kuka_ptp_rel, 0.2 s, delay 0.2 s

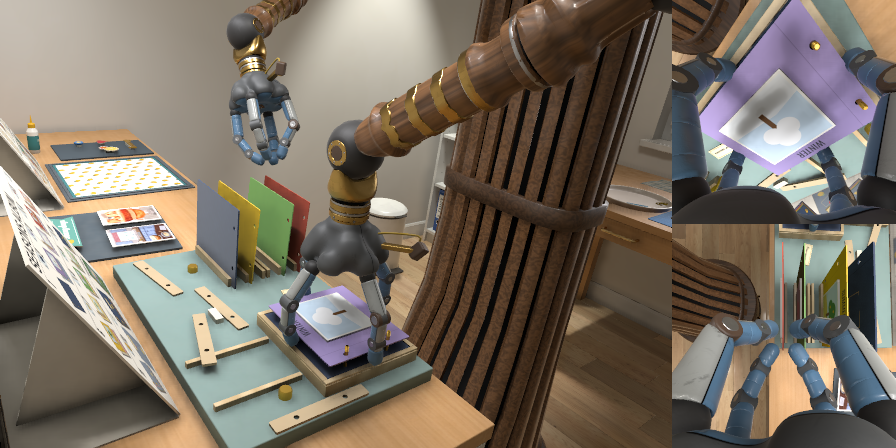R joints 94 67 -127 120 82 -51 69, 427 -266 226, 6 57 -82, 73 -59 -36, 25, tips 0 -23 178, 23 0 178, 0 22 179, -22 0 179. L joints 34 69 -132 97 58 -54 -10, 519 129 67, -1 0 -100, 2 100 0, 173, tips 0 96 179, 82 -1 179, 0 -96 179, -82 -1 179. Torso joints 621. Base. Camera 979 675 531, -58 -72 -38, -80 59 10

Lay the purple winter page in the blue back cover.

R: GRIP(25.1)
L: PTP_REL {A1 0.01, A2 0.06, A3 0.01, A4 0.09, A5 0.01, A6 -0.03, A7 0.04}
L: GRIP(178.4)
L: SET_thumb({thumb_x 0.0, thumb_y 2.2, thumb_z -0.2})
L: SET_index({index_x 1.0, index_y 0.0, index_z -0.1})
L: SET_middle({middle_x 0.0, middle_y -0.9, middle_z -0.2})
L: SET_ring({ring_x -2.2, ring_y 0.0, ring_z 0.0})
